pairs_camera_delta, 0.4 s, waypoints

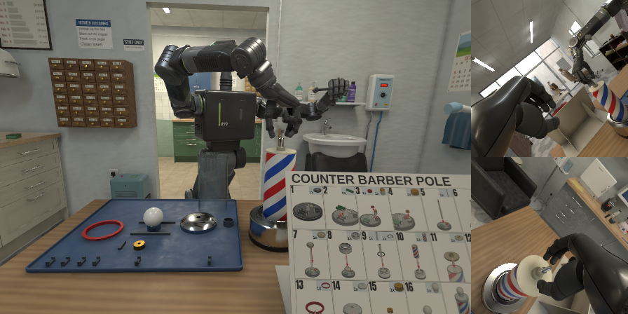R 129 -69 651, 1 97 23, 96 -8 29, 36, tips 15 21 124, 24 71 125, 7 72 125, -10 41 66, -21 39 60. L 388 -224 911, -25 83 -49, 34 55 76, 16, tips 15 -31 124, 21 -62 125, 4 -62 126, -12 -62 122, -28 -65 109. Base. Camera 397, 2 -98 -22

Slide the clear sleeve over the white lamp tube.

R: position x=+1 y=-13 z=-3 rotation rx=+0.1 ry=+0.0 rz=+0.0 grip=-1 thumb thumb_x=+0 thumb_y=+1 thumb_z=+0 index index_x=+0 index_y=+0 index_z=+0 middle middle_x=+0 middle_y=+0 middle_z=+0 ring ring_x=+0 ring_y=+0 ring_z=+0 little little_x=+0 little_y=+0 little_z=+0 | L: position x=+0 y=+0 z=+0 rotation rx=+0.1 ry=+0.0 rz=-0.1 index index_x=+0 index_y=-1 index_z=+0 middle middle_x=+0 middle_y=+0 middle_z=+0 ring ring_x=+0 ring_y=+0 ring_z=+0 little little_x=+0 little_y=+0 little_z=+0 | base forward=+0 left=+0 turn_left=+0.0
